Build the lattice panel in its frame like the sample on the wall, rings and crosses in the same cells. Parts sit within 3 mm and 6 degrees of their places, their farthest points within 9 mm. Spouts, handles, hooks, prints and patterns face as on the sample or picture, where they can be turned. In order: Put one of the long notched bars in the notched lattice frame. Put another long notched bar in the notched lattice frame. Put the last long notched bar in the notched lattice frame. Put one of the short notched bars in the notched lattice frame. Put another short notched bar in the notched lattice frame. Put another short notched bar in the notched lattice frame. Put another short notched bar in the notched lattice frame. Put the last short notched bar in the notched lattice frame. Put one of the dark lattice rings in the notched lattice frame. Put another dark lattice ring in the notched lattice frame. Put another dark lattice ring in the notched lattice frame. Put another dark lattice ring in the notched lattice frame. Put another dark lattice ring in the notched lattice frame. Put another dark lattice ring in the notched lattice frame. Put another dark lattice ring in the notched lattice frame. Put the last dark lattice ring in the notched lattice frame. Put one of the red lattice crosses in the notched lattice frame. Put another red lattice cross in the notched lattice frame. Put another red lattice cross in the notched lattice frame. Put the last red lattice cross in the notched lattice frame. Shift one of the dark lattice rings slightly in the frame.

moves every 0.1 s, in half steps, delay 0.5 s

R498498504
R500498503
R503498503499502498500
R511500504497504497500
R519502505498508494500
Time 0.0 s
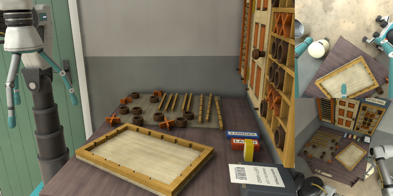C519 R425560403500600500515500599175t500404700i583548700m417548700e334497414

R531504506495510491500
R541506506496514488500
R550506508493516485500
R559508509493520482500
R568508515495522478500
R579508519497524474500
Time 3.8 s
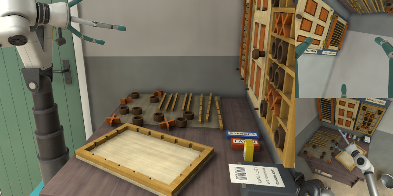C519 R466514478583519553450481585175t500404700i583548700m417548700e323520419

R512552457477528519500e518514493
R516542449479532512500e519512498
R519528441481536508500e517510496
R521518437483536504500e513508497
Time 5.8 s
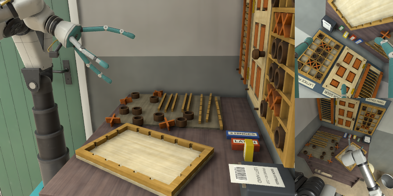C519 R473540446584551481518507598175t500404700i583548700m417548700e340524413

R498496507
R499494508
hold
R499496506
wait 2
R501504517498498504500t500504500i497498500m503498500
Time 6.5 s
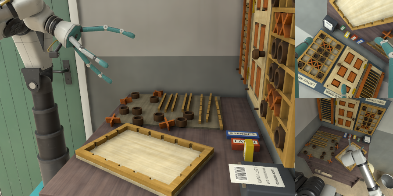C519 R473540446584550480519507598175t500404700i583548700m417548700e340524414

R506510536493496508500t500509500i492495500m508495500
R514518563490492516500t500512500i490494500m510494500
R522526585485486523500t500511500i490495500m510495500
R527532604478480533500t500511500i490495500m510495500
R530536614473474540500t500511500i490495500m510495500e667344507
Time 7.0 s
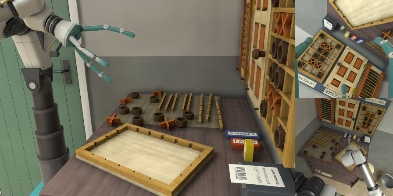C519 R473540446584550480519507598175t500404700i583548700m417548700e340524413

R531538619471468544500t500511500i491494500m509494500e676364531
R532538620473464547500t500511500i491494500m509494500
R530536617475460548500t500511500i491494500m509494500
R529534613476458547500t500511500i490495500m510495500
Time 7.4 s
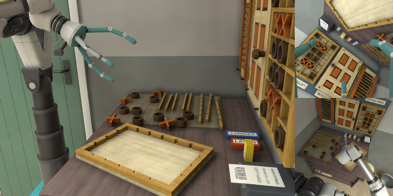C519 R475543455581555481514514598154t500417700i572542700m428542700e351510410

R528534608479454545500t500511500i490495500m510495500e620446573
R527534604482452545500t500511500i490494500m510494500
R529534603485452545500t500512500i490494500m510494500
R530534604489450544500t500512500i490494500m510494500
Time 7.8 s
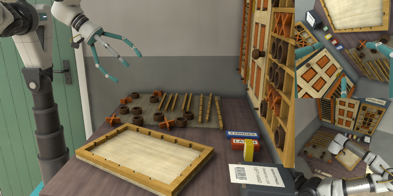C519 R480551475568572484490531595125t500431700i560535700m440535700e384483414

R531536609491448543500t500512500i490494500m510494500
R530538611495448542500t500512500i490494500m510494500
R531542616498448540500t500512500i489494500m511494500
R531542616500452536500t500513500i489494500m511494500e591542594
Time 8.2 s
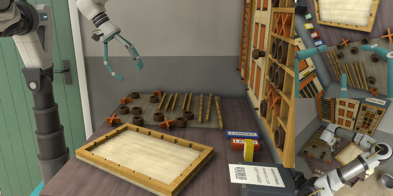C519 R484559495548587488456536582097t500446700i548528700m452528700e409471429

R530542611502458532500t500513500i489494500m511494500
R526536602504464525500t500506500i490494500m510494500
R519530582504474517500t500505500i495497500m505497500
R512520560503484510500t500503499i498499499m502499499
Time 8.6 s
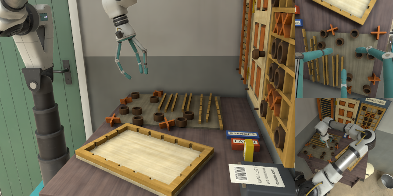C519 R488567514525597493425523562067t500462700i535520700m465520700e429472444

R506510533503492503500t500508498i493496498m507496498
Rt500501500i498499500m502499500
hold
hold
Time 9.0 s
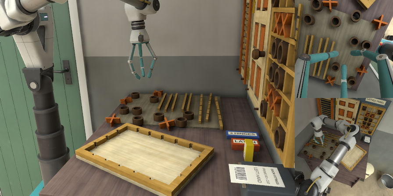C519 R493574534505600498408505539036t500477700i521513700m479513700e445480462

hold
Rt500499500
hold
R497498503
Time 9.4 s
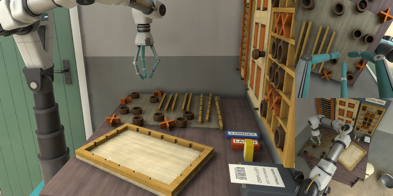C519 R494577542500600500405500532022t500483698i515509699m485509699e449483468

R496498501
hold
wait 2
B501500500
B509498500
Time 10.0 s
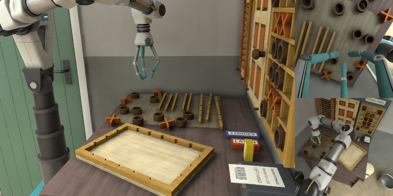C519 R494578541500600500405500532027t500479700i517510700m483510700e449483468

B524496500
B538493500
B547491500
B548491500
B542492500
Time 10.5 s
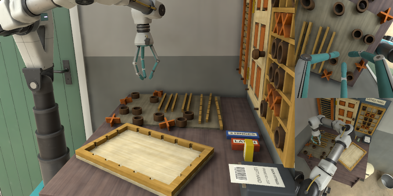C519 R494577541500600500405500532027t500479700i517510700m483510700e449483467

B529495501
B513498501
hold
hold
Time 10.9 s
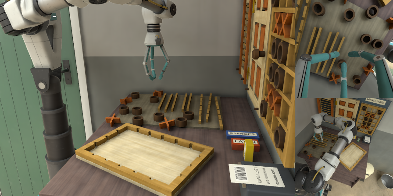C519 R508578537500600500405500532027t500479700i517510700m483510700e463484462

hold
hold
hold
hold
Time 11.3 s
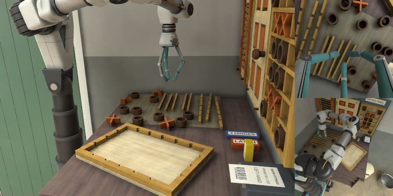C519 R521578531500600501405500532027t500479700i517510700m483510700e475483458

hold
hold
hold
hold
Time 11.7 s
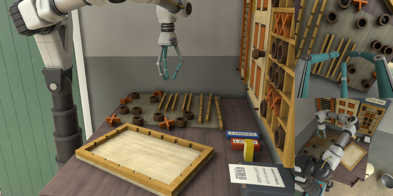C519 R520578533500600500405500532027t500479700i517510700m483510700e475483459

R513502497
R532510489
R559520478500498500500
R582526468500496500500
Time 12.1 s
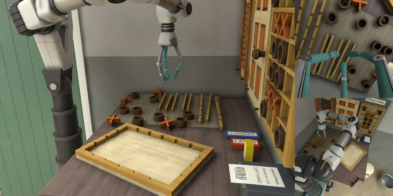C519 R520577532500600500405500532027t500479700i517510700m483510700e475483458

R600530461500494500500
R610534458499492498500
R616538456499490498500
R617538455499490498500
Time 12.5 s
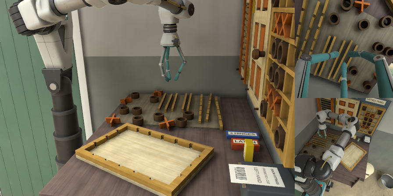C519 R524579531500600500405500532027t500479700i517510700m483510700e475484459

R616540456499490498500
R611544457500490497500
R595552465499490496500
R574558471
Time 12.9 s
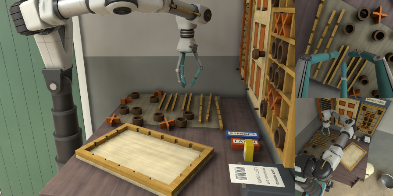C519 R542585524499600500404499528027t500479700i517510700m483510700e478492462

R550556483497494497500
R527552492
R507536499
R498518501
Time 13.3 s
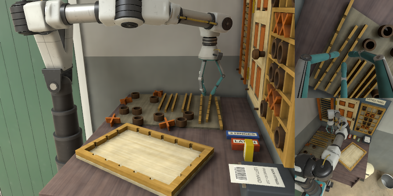C519 R563593515499600501402499522027t500479700i517510700m483510700e483503474

R497504500
hold
hold
hold
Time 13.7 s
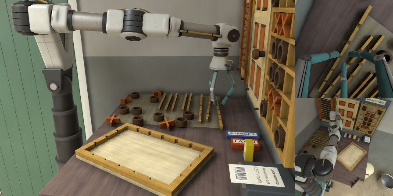C519 R572603512499600500402499519028t500479700i517510700m483510700e485516491

hold
hold
R491494502
hold
hold
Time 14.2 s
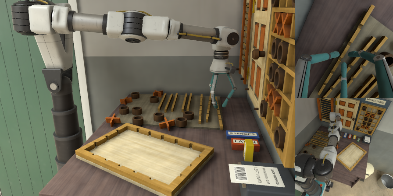C519 R572605512500600500402500519028t500479700i517510700m483510700e485518492

hold
hold
R494510502
R493522501
R494532499
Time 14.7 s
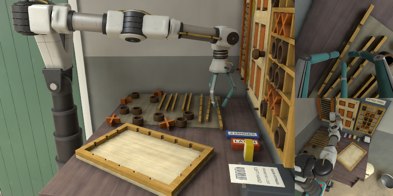C519 R572604512500600500402500518028t500479700i517510700m483510700e485517491

R496534501
R494530502
R495524504
hold
R494506502
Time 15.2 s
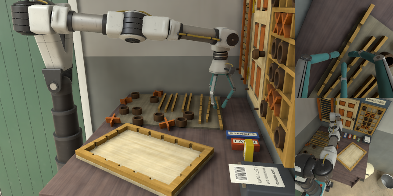C519 R571606512500600500402500519028t500479700i517510700m483510700e485518491

hold
R493498501t500503500i498498500m502498500
Rt500505500i496497500m504497500
Rt500505500i496497500m504497500
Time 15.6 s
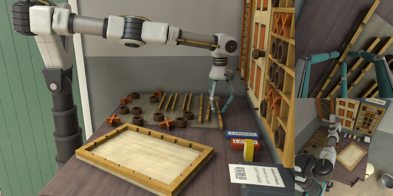C519 R572612512500600500402500519028t500479700i517510700m483510700e484523495

Rt500505500i495498500m505498500
Rt500505500i496498500m504498500
Rt500504499i494497498m506497498
Rt500508497i490494496m510494496
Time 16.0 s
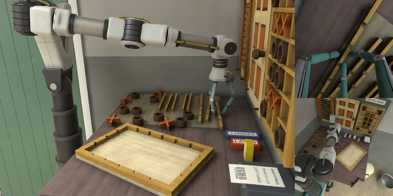C519 R572613512500600500402500519027t500480700i517510700m483510700e484524497

Rt500510495i487492494m513492494
R493494501t500511496i491493496m509493496
R493480501i491492496m509492496
R493462501
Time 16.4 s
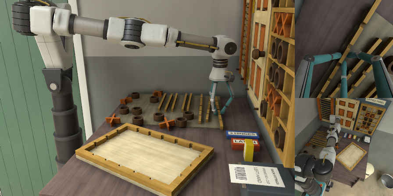C519 R572613512500600500402500519015t500486700i512507700m488507700e484524497

R494438502
R494422502
R494418502
R494430502
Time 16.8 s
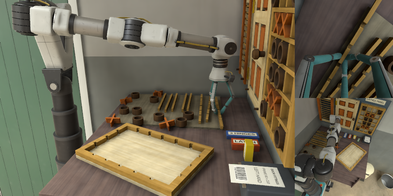C519 R572613512500600500402500519006t500488698i505506697m495506697e484524497

R494456502
hold
R494492502501500502500
hold
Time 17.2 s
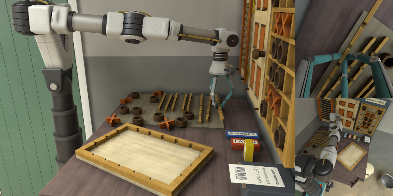C519 R572605512500600500402500518005t500488699i505505697m495505697e485517490

hold
R487482493500498500500
R477466480500494500500
R455458454502488499500
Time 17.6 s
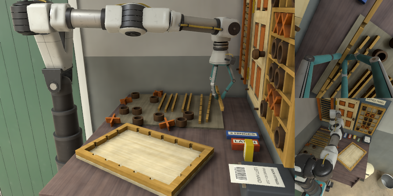C519 R571596511500600500402500519005t500488699i505505697m495505697e485511487

R432466431502482499500e470448363
R416478414503478500500e454454350
R408488407503474500500
R407494406503470500500
